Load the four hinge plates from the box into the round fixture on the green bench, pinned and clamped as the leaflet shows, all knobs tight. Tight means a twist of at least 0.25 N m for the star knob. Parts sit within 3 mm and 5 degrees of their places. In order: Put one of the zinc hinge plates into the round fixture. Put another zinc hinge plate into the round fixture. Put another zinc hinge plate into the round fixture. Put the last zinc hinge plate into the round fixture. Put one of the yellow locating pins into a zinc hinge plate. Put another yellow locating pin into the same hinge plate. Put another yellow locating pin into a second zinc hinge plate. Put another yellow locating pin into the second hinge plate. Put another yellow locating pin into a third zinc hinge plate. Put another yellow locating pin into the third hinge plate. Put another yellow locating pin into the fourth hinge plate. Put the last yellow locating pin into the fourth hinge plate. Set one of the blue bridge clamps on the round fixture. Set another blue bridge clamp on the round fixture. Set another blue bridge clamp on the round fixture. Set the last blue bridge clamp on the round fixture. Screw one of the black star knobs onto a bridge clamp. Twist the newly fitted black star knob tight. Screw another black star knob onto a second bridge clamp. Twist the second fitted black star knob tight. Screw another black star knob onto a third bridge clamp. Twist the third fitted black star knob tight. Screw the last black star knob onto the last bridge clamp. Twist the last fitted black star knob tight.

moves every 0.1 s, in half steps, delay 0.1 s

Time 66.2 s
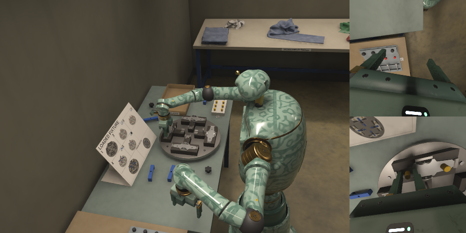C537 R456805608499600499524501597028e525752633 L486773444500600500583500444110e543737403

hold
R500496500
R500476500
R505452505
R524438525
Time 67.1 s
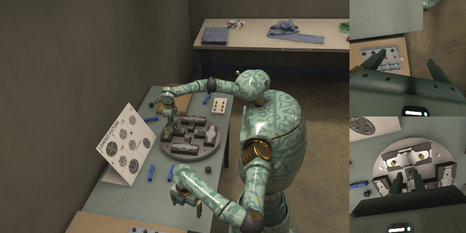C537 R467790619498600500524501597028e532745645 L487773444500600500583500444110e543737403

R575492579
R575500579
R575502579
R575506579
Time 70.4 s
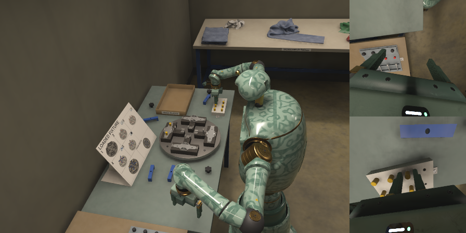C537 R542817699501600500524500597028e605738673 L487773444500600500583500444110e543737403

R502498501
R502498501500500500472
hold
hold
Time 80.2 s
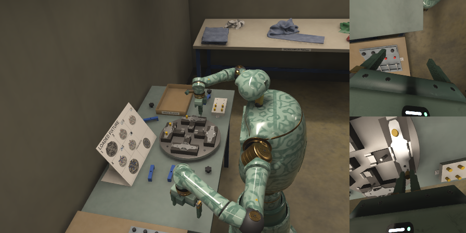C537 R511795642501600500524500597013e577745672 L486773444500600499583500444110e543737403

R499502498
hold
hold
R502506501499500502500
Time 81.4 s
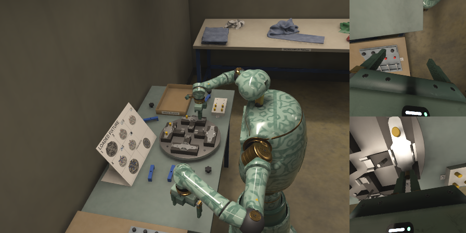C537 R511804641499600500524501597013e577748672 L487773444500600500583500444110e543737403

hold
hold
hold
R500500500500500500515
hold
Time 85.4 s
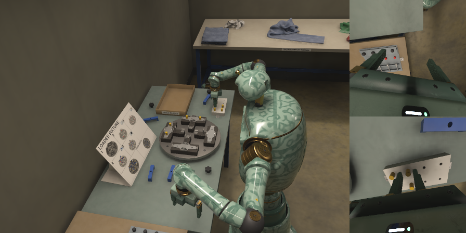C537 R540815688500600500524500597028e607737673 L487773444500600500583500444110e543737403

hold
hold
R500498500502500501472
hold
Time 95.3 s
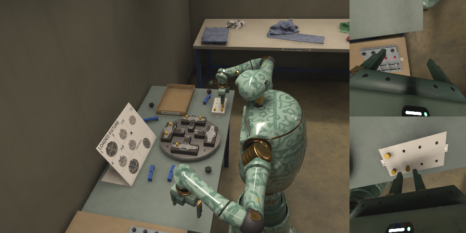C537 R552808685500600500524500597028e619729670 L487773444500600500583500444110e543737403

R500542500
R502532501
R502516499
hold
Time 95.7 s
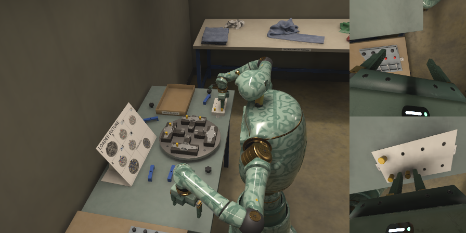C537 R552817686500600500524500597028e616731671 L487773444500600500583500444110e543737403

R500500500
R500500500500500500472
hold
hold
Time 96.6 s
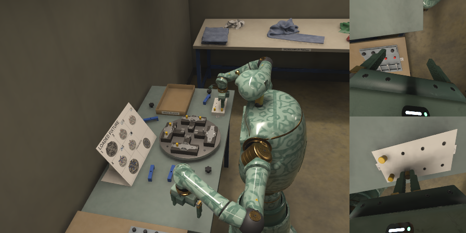C537 R552814685500600500524500597013e617731670 L486773444500600499583500444110e543737403

R471428446
R460436427
R453450414
R451460407
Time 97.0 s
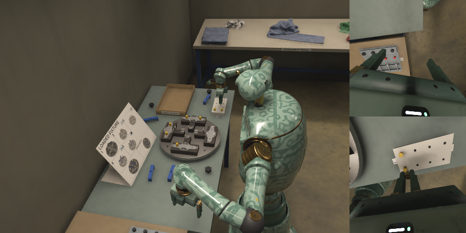C537 R547800675500600501524499597013e618730670 L487773444500600499583500444110e543737403

R450466405
R450470405
R450472405
R450476405
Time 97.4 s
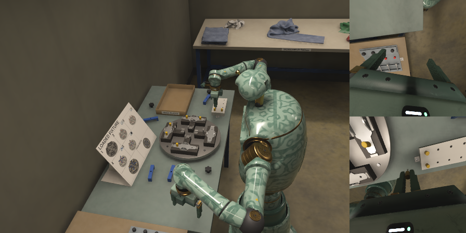C537 R536792655500600501524499597013e607735673 L487773444500600499583500444110e543737403

R450478403
R450480403e395522496
R450482403
R450486403
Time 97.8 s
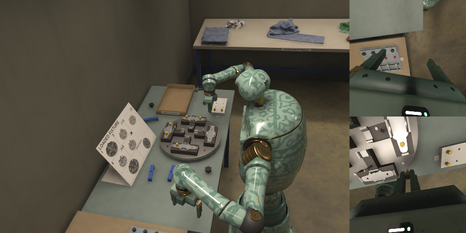C537 R526787635500600500524499597013e586741674 L487773444500600499583500444110e543737403

R450488403
R450490403
R450494403
R450498403
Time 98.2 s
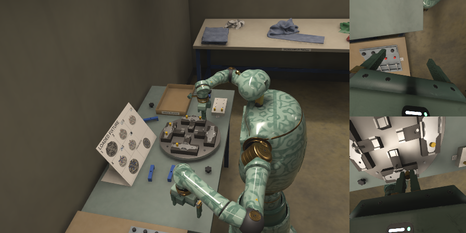C537 R515784614501600500524499597013e561744667 L487773444500600499583500444110e543737403

R448502403
R450508403
R452514406
R454528410
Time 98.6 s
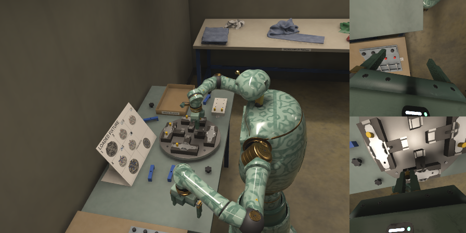C537 R504785592501600500524499597013e540746653 L486773444500600499583500444110e543737403

R459540422
R473544449
R488540476
R498526493
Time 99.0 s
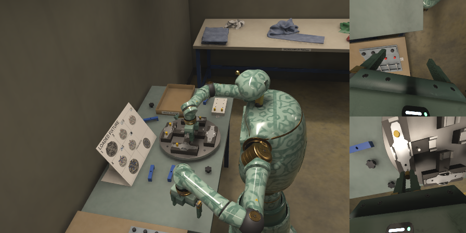C537 R495792576501600500524499597013e529750639 L486773444500600499583500444110e543737403

hold
hold
hold
hold
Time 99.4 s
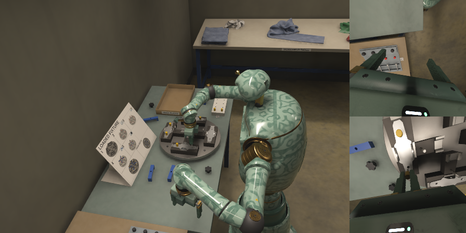C537 R495796575500600500524500597013e529753638 L487773444500600500583500444110e543737403

hold
R501500502
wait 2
R500498500
hold
R500500500
R502506501501500502500
R501512502
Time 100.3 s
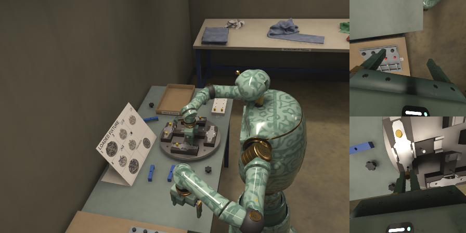C537 R495796575500600500524500597013e529753638 L487773444500600500583500444110e543737403

R501516502499500502500
R500518500e503502503
R500520500
R502520501
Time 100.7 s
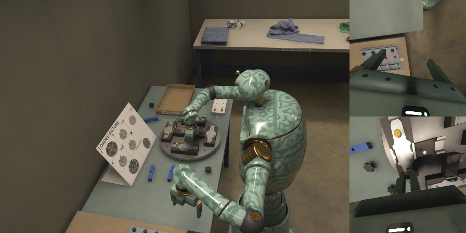C537 R495799576499600500524500597013e530754639 L486773444500600500583500444110e543737403

R502524499
R500526500
R500516500
hold
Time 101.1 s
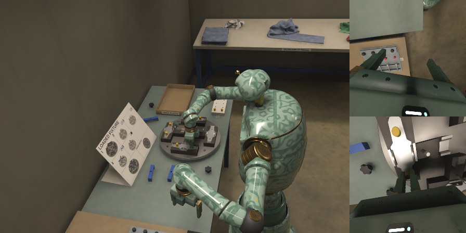C537 R495804576499600500524500597013e531756639 L487773444500600500583500444110e543737403

hold
R502500501500500500515
hold
hold
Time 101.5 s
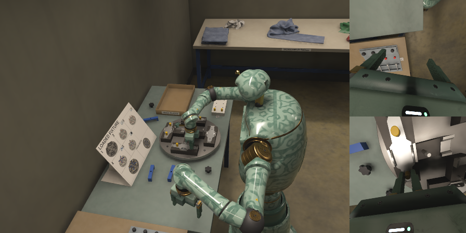C537 R495805576499600500524500597028e531757639 L487773444500600500583500444110e543737403

R500498500
R500494500
R500476500
R502454507
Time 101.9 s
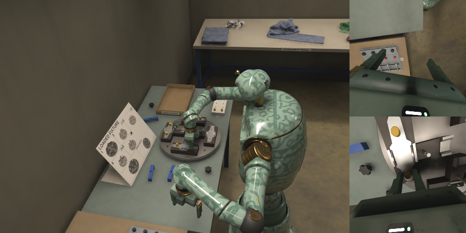C537 R495804576499600500524500597028e531757639 L486773444500600500583500444110e543737403

R512440530
R524436555
R532450578
R537470591
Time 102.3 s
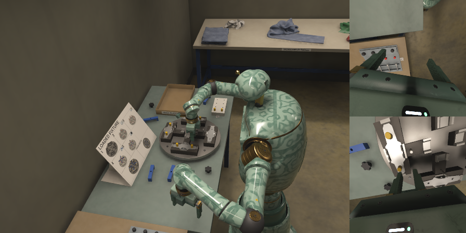C537 R498792584498600500524500597028e533749645 L486773444500600500583500444110e543737403

R542486597
R543494597
R542500597
R542504597
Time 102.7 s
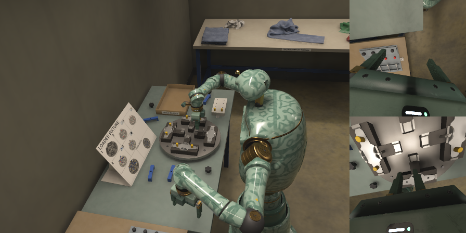C537 R507789604498600500524501597028e549745660 L487773444500600500583500444110e543737403

R543508599
R542512597
R542514595501500498500
R542514597
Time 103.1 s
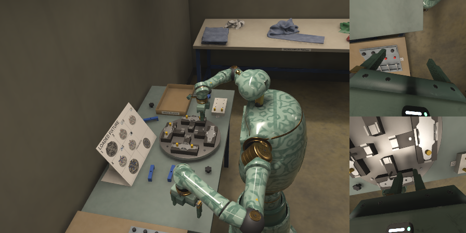C537 R515791625499600500524501597028e569743670 L487773444500600500583500444110e543737403

R540516596
R540518594
R542518595
R542520595
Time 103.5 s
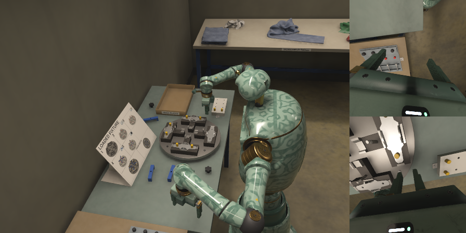C537 R524795646499600500524501597028e589740674 L487773444500600500583500444110e543737403

R540522594501502498500
R539522592
R537522589
R535524582502500501500
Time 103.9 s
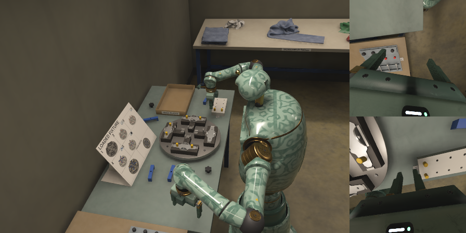C537 R532800666500600499525501597028e603737674 L487773444500600500583500444110e543737403

R526520561
R516514538
R509506519
hold
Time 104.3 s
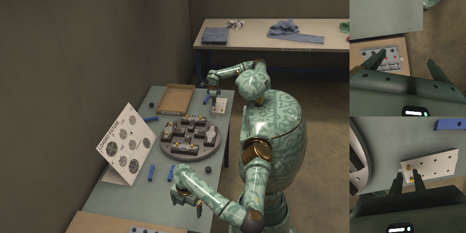C537 R537804678500600500525500597028e608735673 L487773444500600500583500444110e543737403

hold
hold
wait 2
R499500496
hold
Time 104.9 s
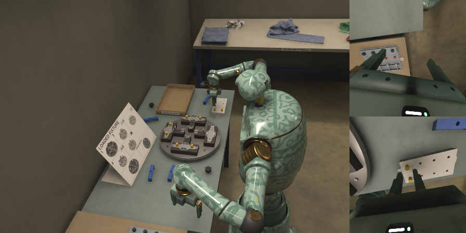C537 R537804678500600500525500597028e608735673 L487773444500600500583500444110e543737403

hold
hold
R500514500
R501530498
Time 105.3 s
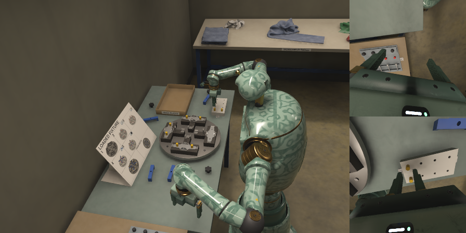C537 R537804678500600500525500597028e608735673 L487773444500600500583500444110e543737403

R502542499
R502544499
R502540499
R500530500
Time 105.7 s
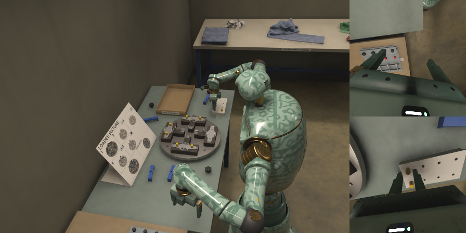C537 R537812677500600500525500597028e607737673 L487773444500600500583500444110e543737403

R500516500
hold
hold
R502498501500500500472
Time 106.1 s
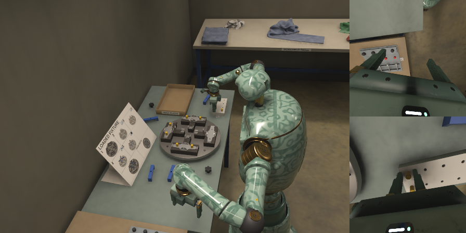C537 R537817677500600500525500597028e605737673 L487773444500600500583500444110e543737403

hold
hold
hold
R500496500
R500476500
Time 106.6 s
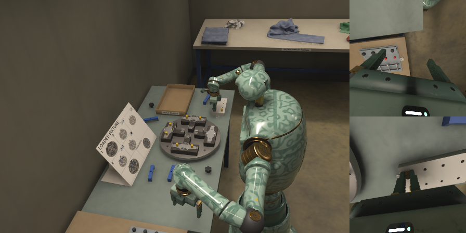C537 R537816677500600500525500597013e606737673 L487773444500600500583500444110e543737403

R498454493
R493444465
R488448430
R487456413
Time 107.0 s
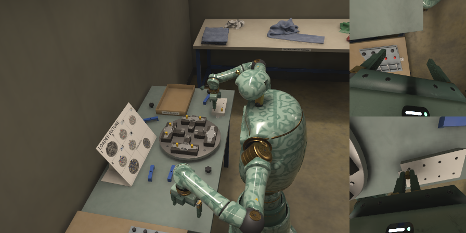C537 R537809674500600500525500597013e607736673 L487773444500600499583500444110e543737403

R485464406
R486470403
R486472403
R484474400
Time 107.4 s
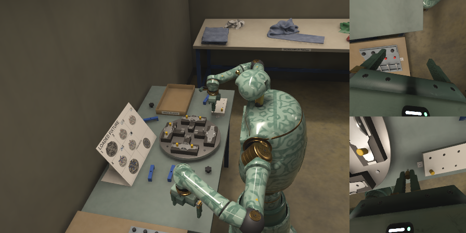C537 R534800655500600501525499597013e603737674 L487773444500600499583500444110e543737403

R484478400
R484480400e429514501
R484482400e418514496
R485486404
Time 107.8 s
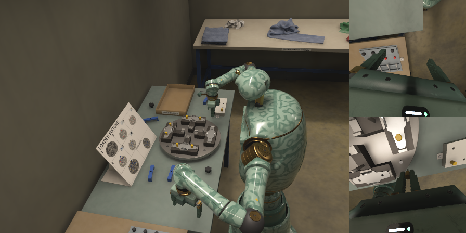C537 R531796634500600500525500597013e591741674 L487773444500600499583500444110e543737403

R487496411
R491504435
R496510462
R499510483
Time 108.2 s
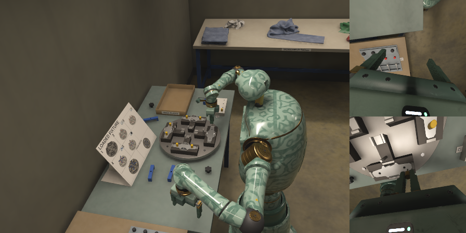C537 R528794616500600501525499597013e574745671 L486773444500600499583500444110e543737403

hold
hold
hold
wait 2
R501498502
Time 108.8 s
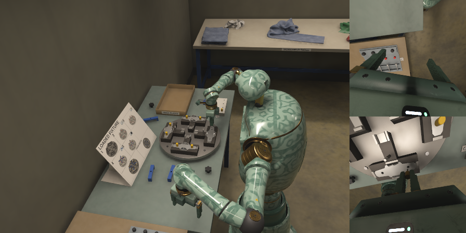C537 R527796614500600500525500597013e572746671 L487773444500600500583500444110e543737403

hold
hold
hold
R500508500
R499514502499500502500
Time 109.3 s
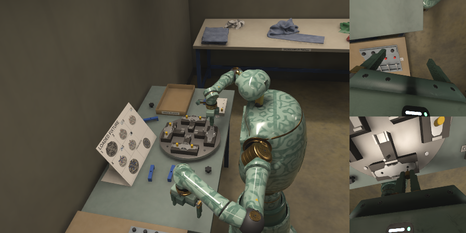C537 R528796614500600500525500597013e572746671 L487773444500600500583500444110e543737403

R499518502
R502518501
R500520500
R500522500
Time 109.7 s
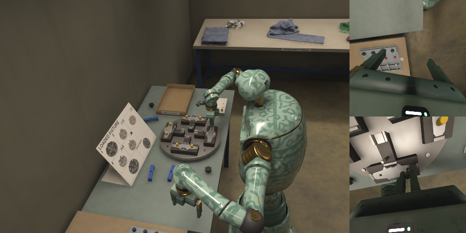C537 R527799614499600500525500597013e573748671 L487773444500600500583500444110e543737403

R502524501
R502524501
R502516501
hold
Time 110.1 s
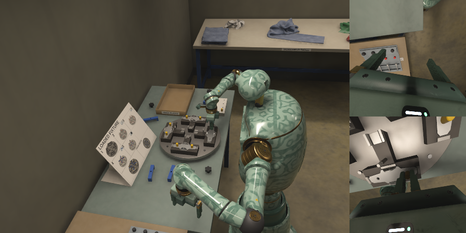C537 R527805614499600500525501597013e573750671 L487773444500600500583500444110e543737403

hold
R502502501500500500515
hold
hold
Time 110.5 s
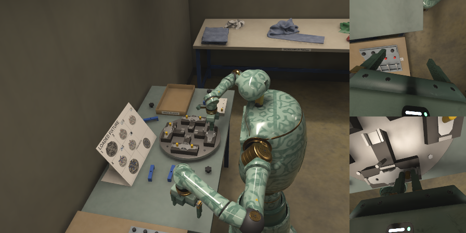C537 R527805614499600500525500597028e574750671 L487773444500600500583500444110e543737403

R500498500
R500486500
R500466500
R505450518
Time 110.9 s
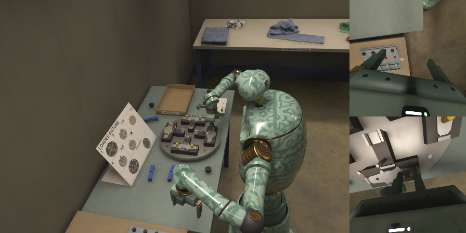C537 R527803614499600500525500597028e574750671 L487773444500600500583500444110e543737403

R516446548
R525458573
R532478588
R534494595
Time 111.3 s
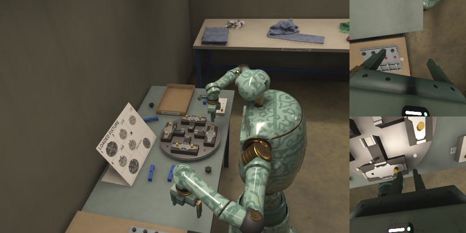C537 R531794626499600500525501597028e583743673 L487773444500600500583500444110e543737403

R536506595
R536512595502500499500
R536516595
R534520593
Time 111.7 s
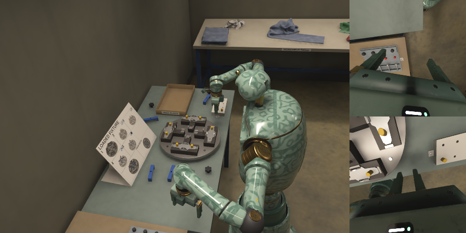C537 R539795646499600500524500597028e604736674 L487773444500600500583500444110e543737403

R534522593
R533524590
R530526585501500498500e529496492
R526522570
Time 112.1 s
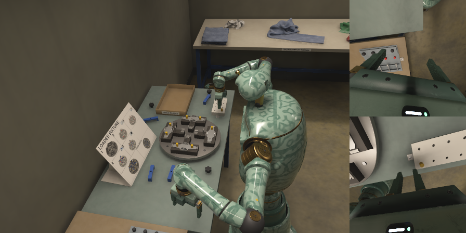C537 R546801666500600500524500597028e616731671 L487773444500600500583500444110e543737403

R518518547
R509512525
R504504509
hold
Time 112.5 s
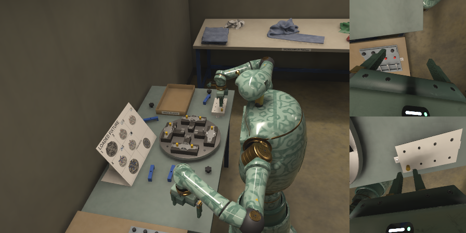C537 R549804675500600500524500597028e619731670 L487773444500600500583500444110e543737403

hold
R502514499
R505532497
R505544497
